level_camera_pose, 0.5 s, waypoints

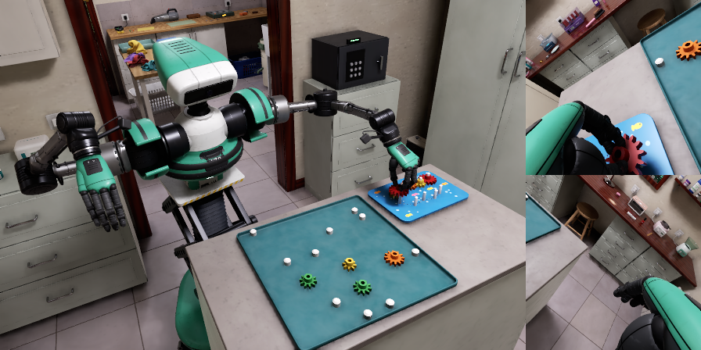R -393 517 723, -1 100 0, 50 0 -87, 96, tips 15 -12 123, 21 106 124, 4 106 125, -13 107 122, -28 104 102. L 396 703 1028, 0 100 0, -61 0 79, 13, tips 15 -30 125, 25 -59 126, 6 -58 125, -10 -43 56, -22 -42 51. Base. Camera 1665, -4 52 85, 100 7 0
R402629431499600500550500413096t500500500i500500500m500500500r500500500l500500500 L599676507500600500439500579013t500500500i500500500m500500500r500500500l500500500 B500500500

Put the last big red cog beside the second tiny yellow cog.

L602678508501600500438501579000t502490498i498508497m500502499
